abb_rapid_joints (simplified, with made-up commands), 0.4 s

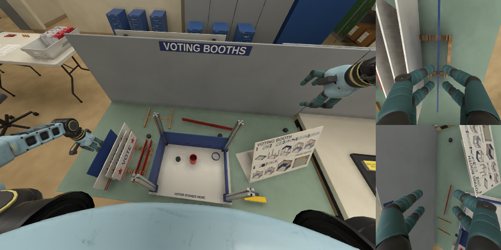R joints 116 89 -99 119 -102 79 32, 487 -396 541, 52 -7 -85, -85 0 -52, 56, tips 19 -37 131, 19 36 131, -19 36 131, -19 -36 131. L joints 48 75 -86 69 93 -52 -100, 382 552 171, -1 0 -100, 4 100 0, 14, tips 19 15 131, 19 -15 131, -19 -15 131, -19 16 131. Torso joints 874. Base. Camera 123 5 842, 55 4 -83, 7 -100 0
T_ROB_R: MoveAbsJ [115.5,88.6,-99.5,118.9,-101.5,78.6,32.0], v10, fine, tool0;
T_ROB_R: g_MoveTo 56.5;
T_ROB_R: Set_thumb [19.1,-36.6,130.9];
T_ROB_R: Set_index [18.6,36.1,130.8];
T_ROB_R: Set_middle [-18.6,36.2,131.2];
T_ROB_R: Set_ring [-18.6,-36.2,130.9];
T_ROB_L: MoveAbsJ [47.8,74.6,-85.5,68.9,93.0,-52.5,-99.6], v10, fine, tool0;
T_ROB_L: g_MoveTo 14.3;
T_ROB_L: Set_thumb [18.5,15.3,131.2];
T_ROB_L: Set_index [18.6,-15.2,131.4];
T_ROB_L: Set_middle [-18.6,-15.2,131.3];
T_ROB_L: Set_ring [-18.6,15.8,131.1];
Set_torso [874.1];
Set_base [0.0,0.0,0.0];

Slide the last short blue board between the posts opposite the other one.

T_ROB_R: g_MoveTo 56.9;
T_ROB_R: Set_thumb [19.1,-37.1,130.9];
T_ROB_R: Set_index [18.6,36.5,130.7];
T_ROB_R: Set_middle [-18.6,36.6,131.2];
T_ROB_R: Set_ring [-18.6,-37.0,130.9];
T_ROB_L: MoveAbsJ [44.7,69.0,-85.6,61.2,94.9,-49.3,-102.6], v80, fine, tool0;
T_ROB_L: g_MoveTo 14.1;
T_ROB_L: Set_thumb [18.5,15.1,131.2];
T_ROB_L: Set_index [18.6,-15.9,130.6];
T_ROB_L: Set_middle [-18.6,-15.6,131.4];
T_ROB_L: Set_ring [-18.6,16.3,130.8];
